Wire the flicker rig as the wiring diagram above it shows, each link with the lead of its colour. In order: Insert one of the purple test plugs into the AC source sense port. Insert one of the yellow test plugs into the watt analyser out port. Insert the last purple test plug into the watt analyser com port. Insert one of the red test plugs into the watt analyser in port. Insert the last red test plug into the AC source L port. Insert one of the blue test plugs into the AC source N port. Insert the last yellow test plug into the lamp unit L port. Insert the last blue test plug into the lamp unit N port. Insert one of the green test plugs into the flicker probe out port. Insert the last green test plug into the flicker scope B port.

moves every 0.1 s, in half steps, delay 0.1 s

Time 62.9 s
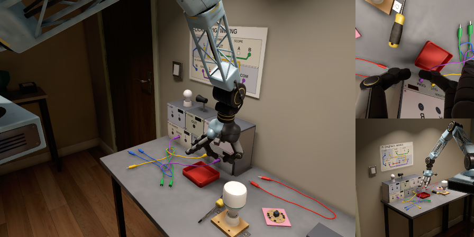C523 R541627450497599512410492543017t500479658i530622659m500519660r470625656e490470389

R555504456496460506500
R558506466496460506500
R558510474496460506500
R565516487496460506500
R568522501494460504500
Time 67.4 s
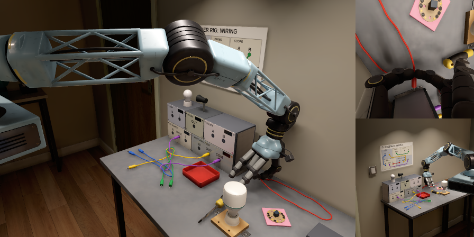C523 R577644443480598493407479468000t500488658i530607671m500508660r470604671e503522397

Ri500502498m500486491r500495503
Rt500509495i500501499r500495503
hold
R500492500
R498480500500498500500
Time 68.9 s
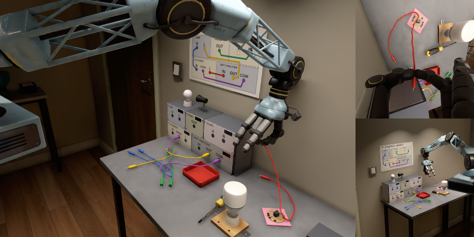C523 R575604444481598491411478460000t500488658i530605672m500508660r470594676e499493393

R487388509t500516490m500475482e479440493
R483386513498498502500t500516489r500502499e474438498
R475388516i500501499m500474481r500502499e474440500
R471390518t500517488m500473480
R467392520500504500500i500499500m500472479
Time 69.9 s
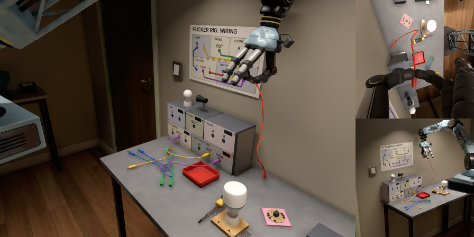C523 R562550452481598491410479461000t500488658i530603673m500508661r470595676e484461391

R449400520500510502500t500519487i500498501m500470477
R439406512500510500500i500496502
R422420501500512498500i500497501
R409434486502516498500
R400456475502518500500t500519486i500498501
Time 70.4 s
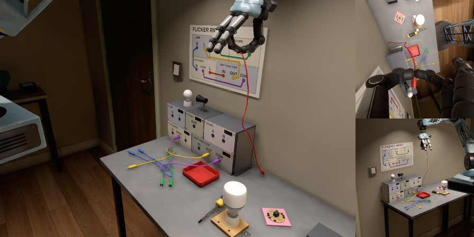C523 R548526457481598493407480469000t500488658i530598675m500508661r470594676e472444389

R395476467502518500500i500497501
R393492459500518500500
R393498455502518500500e409432454
R394502453502518500500
R396504451502516500500
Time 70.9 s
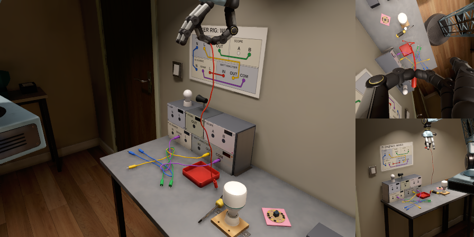C523 R522520449483598497403482483000t500488658i530595676m500508661r470594676e449423378

R397504455500516500500
R399502459500516500500
R415502464500514500500
R432502469500512500500
R454502479
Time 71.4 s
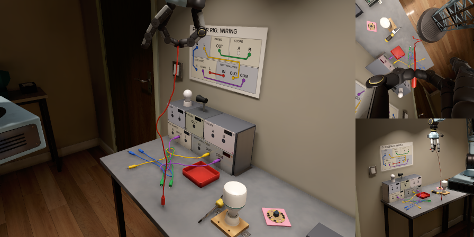C523 R497521438484599500401484497000t500488658i530595676m500508661r470594676e423410374

R471502488500504502500t500518488i500499500m500472479
R488500495t500516489m500474481r500499500
Rt500513492i500497501m500479486r500497501
Rt500510494m500484490
Ri500499501r500499501
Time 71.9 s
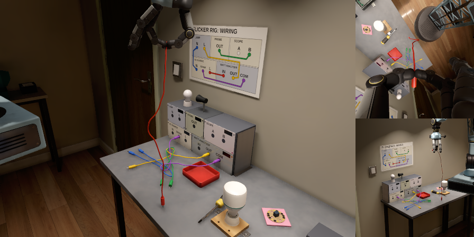C523 R490522435484599501401484501000t500488659i530593676m500508661r470593677e414407375

Ri500501500r500501500
hold
R502502502
R505508508500502500500
R511516519500506498500
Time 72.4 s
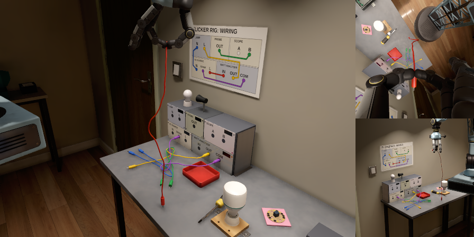C523 R490522436484599501401484501000t500488659i530593677m500508661r470593677e415407375

R520528531500508498500
R527542544500512498500
R532558556500516498500
R528574558502520496500t500511493i500501499m500482489r500502499
R518588555502522496500t500513491m500480486
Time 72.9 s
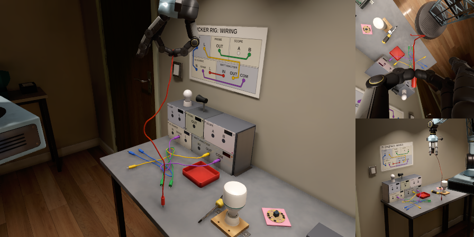C523 R495530444485599502402485509000t500488659i530593677m500508661r470593677e427411376

R503598544500526496500t500514490m500477484
R495604536500526496500t500516489i500501500m500474481
R488606531500526494500t500518488m500472479
R482608525502526494500t500519486m500470476
R480606523502528494500
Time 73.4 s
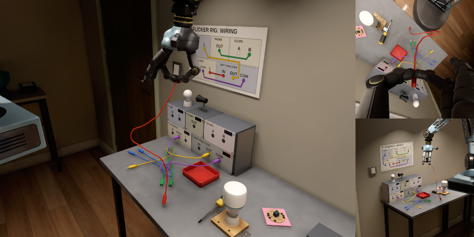C523 R497554455488599504405487530000t500488659i530595676m500508661r470595676e442419383

R480606523500528496500m500469476
R484606525500526496500t500519486
R486606527500524496500
R492606529500524494500
R498602534500522496500
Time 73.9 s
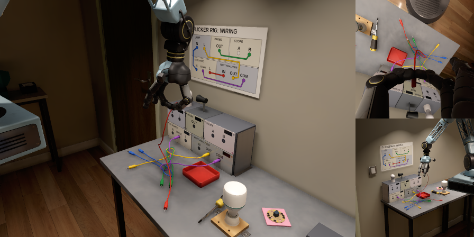C523 R493581461492600505414491551000t500489659i530595676m500508661r470595676e453428394

R505600540500520496500
R511598541500520496500
R517596543500518496500
R523592546500516496500
R528590550500514496500
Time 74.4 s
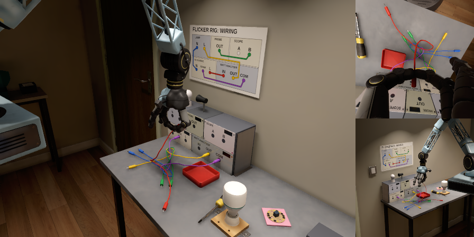C523 R495607471496600505425493566000t500489659i530595676m500508661r470595676e464442413

R530588550500514496500
R530588552500514496500
R532588550500514496500
R532586550500514498500
R530584550500514498500
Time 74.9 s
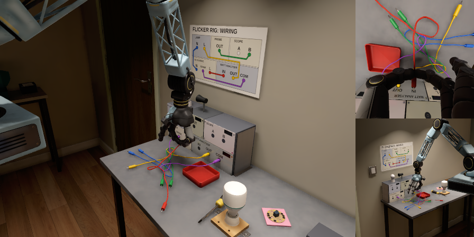C523 R502629484498600505434495575000t500489659i530595676m500508661r470595676e471461430

R531574544500510496500
R533558538500506496500
R530538530
R523522518
R513512509t500518487i500499500m500472478r500499500
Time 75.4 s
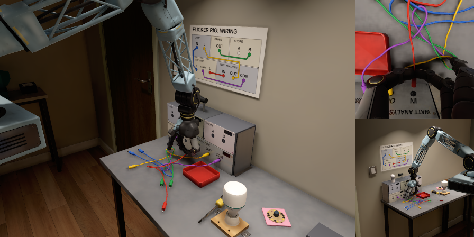C523 R510646494500600504440497580000t500489659i530595676m500508661r470595676e475479441

Rt500515490i500498501m500476483r500497501
R502500502t500512492i500495502m500480487r500495502
Rt500510494i500497501m500483490r500497501
R500500500i500499500r500500501
Ri500502499r500502499
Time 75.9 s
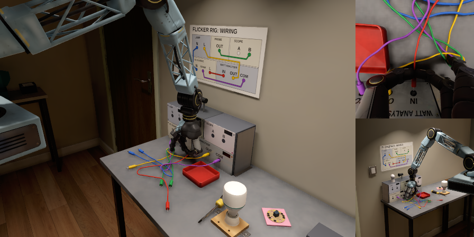C523 R512647495500600504440497580000t500488659i530591678m500508661r470591678e476481441

hold
hold
R502500502i500502499r500502499
R506498504
R506498506
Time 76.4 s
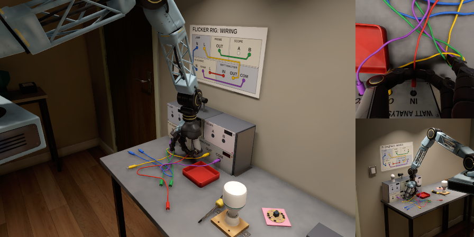C523 R512647496500600504439497580000t500488659i530593677m500508662r470593676e476481441

R506498506
R506502506
R506504506
R506506506
R508506505
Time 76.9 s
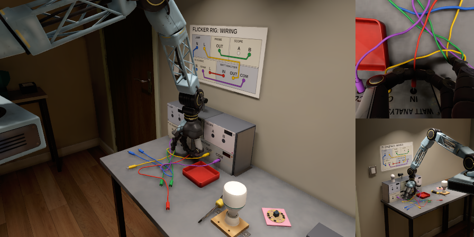C523 R514648497500600504439497580000t500488659i530594676m500508662r470594676e477483442

R506502506
R506500504
R504494504502500498500t500511493m500482488
R504488504t500513491m500479486r500501500
R504482506504498496500t500515490m500477483
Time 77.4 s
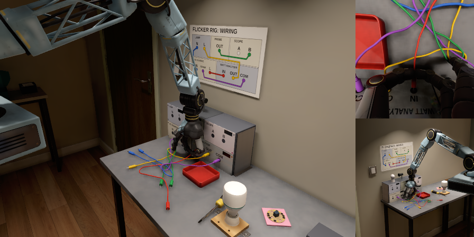C523 R515648498501600505439497580000t500488659i530594676m500508662r470594676e477484442

R506482506506496494500t500517488m500474480
R509486507508496493500t500519487m500471478
R509490507506496494500t500520485m500469475
R511490507505496492500t500521485
R511488509507496491500
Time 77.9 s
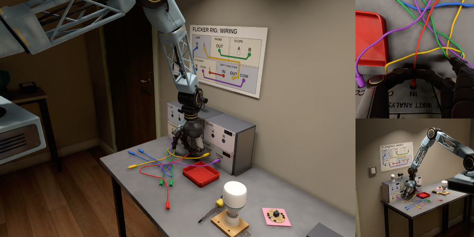C523 R515646498504600508437496578000t500488660i530594676m500508662r470595676e476481441

R515488513507496491500
R517488515507496491500
R517486517
R519482517
hold
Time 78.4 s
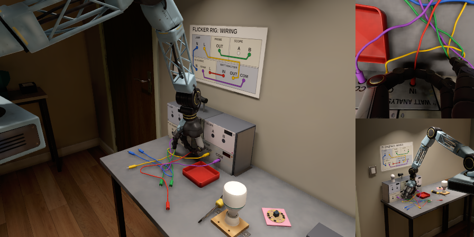C523 R516645499508599511435497576000t500488660i530594676m500508662r470595676e475479442

R513488511
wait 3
R513492511
R513494511
R513496511
R513498511
R513502511
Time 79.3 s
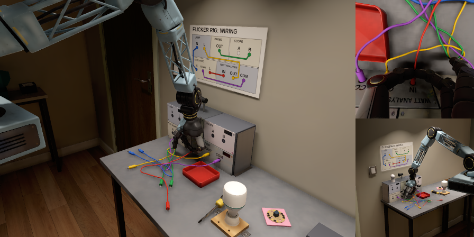C523 R516645499508599511435497576000t500488660i530594676m500509662r470595676e475479442

R513502511
R509500507
R504498504
R502498502
R500498500
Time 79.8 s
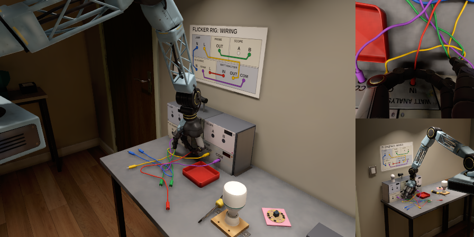C523 R516645499509599512435497576000t500488660i530594676m500508662r470595676e475479442

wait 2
Rt500521484i500501500m500468475
R502498502t500515488i500508496m500477482r500508496
Rt500502495i500517491m500494493r500517491
Rt500493498i500522487m500507498r500522487
R500490500t500492498i500517489m500509498r500519487
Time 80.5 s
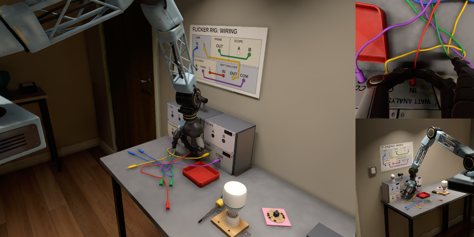C523 R516645499509599512435497576000t500488660i530602673m500508662r470602673e475479442

R496480496t500499499i500514490m500503500r500514489
R485468487t500498500i500510492m500502501r500509493
R474462476t500497500i500506495m500503501
R465462460500510502500t500495500m500505500
R460472449500522504500i500502498
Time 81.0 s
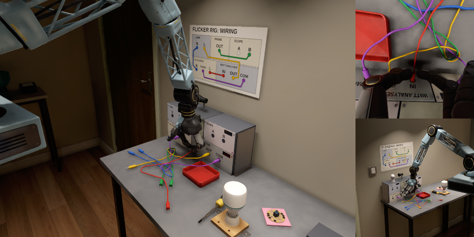C523 R514640497510599513435497576009t500483658i530623658m500515660r470625657e472473440

R466484444500534504500r500502498
R476492450500538504500r500502498
R483498451500540504500
R485500451500540504500
R485498451502540504500r500503497
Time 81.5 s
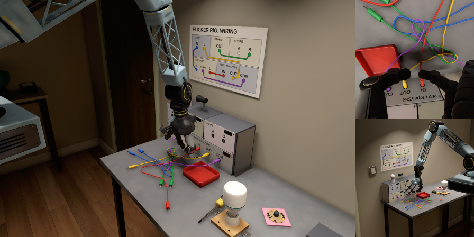C523 R506636484510599511458494590017t500479657i530622659m500519660r470623659e467464439

R483498451502540504500
R485498451502542504500
R483500451500542504500
R485498451502540504500
R483498451502540504500
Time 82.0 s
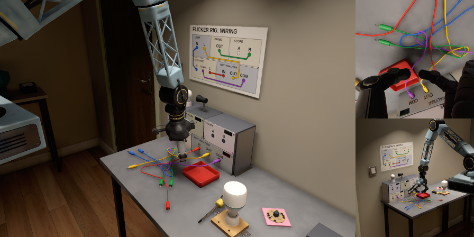C523 R502636472511599509493491599017t500479658i530623659m500519660r470623659e464460439

R484498449502540504500
R483500451502540502500
R483500451502540502500
R483500451504540502500
R485500451504540502500
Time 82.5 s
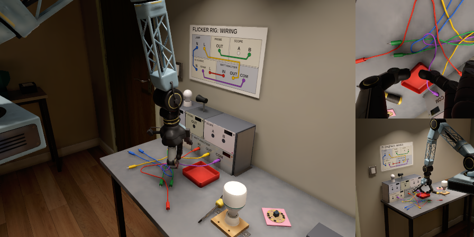C523 R498636460511599508527489596017t500479658i530623659m500519660r470623659e464456436

R485500451504540502500
R485500451502540502500
R483500451502540502500
R483502451504540502500
R483502451504540502500
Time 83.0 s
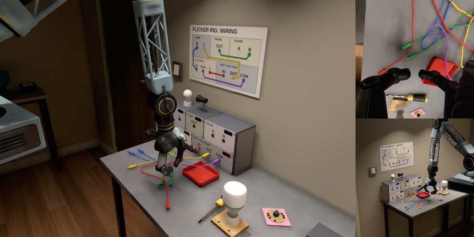C523 R494636448513599507559487580017t500479658i530623659m500519660r470623659e465454431

R485502451504540502500
R483502453504540500500
R483504455504538500500
R485504453504538500500
R485504453504538500500
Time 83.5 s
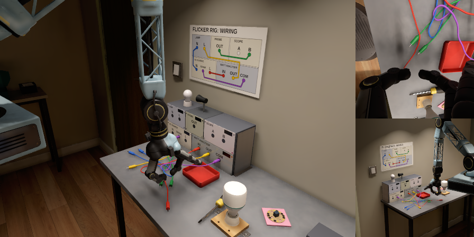C523 R490636436515599506583484554017t500479658i530623659m500519660r470623659e469454423

R485504457504536500500
R485504463502532500500
R490502471502526500500
R490502479502516500500
R495500486500510500500
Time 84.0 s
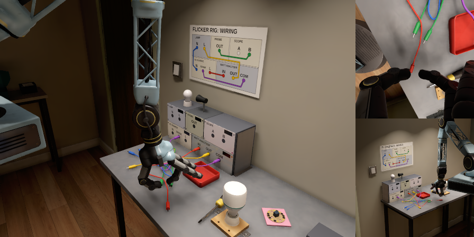C523 R486637426517598504595483527017t500479658i530623659m500519660r470623659e473454415

hold
R500500500500502500500
hold
hold
hold
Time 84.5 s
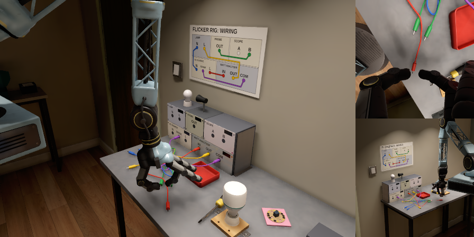C523 R486637424517598504596482523017t500479658i530623659m500519660r470623659e474454414

R502504502
R504512500
R508524499
R512536503
R516548503
